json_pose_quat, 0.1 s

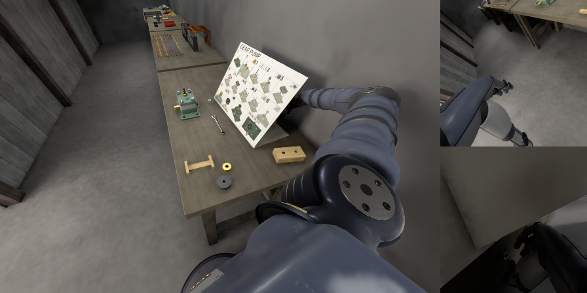R 428 -790 880, 4 -42 -91, 100 9 1, 13, tips 18 28 107, 18 67 108, 6 44 74, -10 40 66, -22 39 60. L 400 399 1093, 0 0 -100, -87 50 0, 96, tips 15 12 123, 21 -106 124, 4 -106 125, -13 -107 122, -28 -104 102. Base. Head -42 48. Camera 109 -53 1418, 50 -45 -74, -67 -74 0
{"right": {"position": [0.428, -0.790, 0.880], "rotation": [0.161, 0.660, 0.720, -0.144], "gripper": 0.013, "thumb": [0.018, 0.028, 0.107], "index": [0.018, 0.067, 0.108], "middle": [0.006, 0.044, 0.074], "ring": [-0.010, 0.040, 0.066], "little": [-0.022, 0.039, 0.060]}, "left": {"position": [0.400, 0.399, 1.093], "rotation": [0.000, -0.502, 0.865, -0.002], "gripper": 0.096, "thumb": [0.015, 0.012, 0.123], "index": [0.021, -0.106, 0.124], "middle": [0.004, -0.106, 0.125], "ring": [-0.013, -0.107, 0.122], "little": [-0.028, -0.104, 0.102]}, "base": [0.000, 0.000, 0.000], "head": [-0.732, 0.838]}

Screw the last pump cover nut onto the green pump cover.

{"right": {"position": [0.428, -0.791, 0.871], "rotation": [0.163, 0.648, 0.730, -0.142], "thumb": [0.018, 0.028, 0.106], "index": [0.017, 0.067, 0.108], "little": [-0.021, 0.039, 0.059]}}
